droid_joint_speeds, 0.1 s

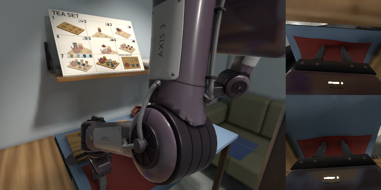R joints 10 -2 -54 60 -19 -67 -18, 325 65 16, 0 0 -100, -100 1 0, 48. L joints -16 11 0 84 -26 -65 -64, 327 263 16, 0 0 -100, 100 -2 0, 51. Torso joints 930. Base. Camera -108 429 502, 74 -59 -31, -61 -79 5

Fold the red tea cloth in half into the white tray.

[0.00, -0.01, 0.01, -0.07, 0.00, 0.11, -0.02, 0.56, 0.06, 0.02, -0.04, -0.13, 0.04, 0.07, -0.01, 0.53, -0.001, 0.000, 0.000, 0.00]
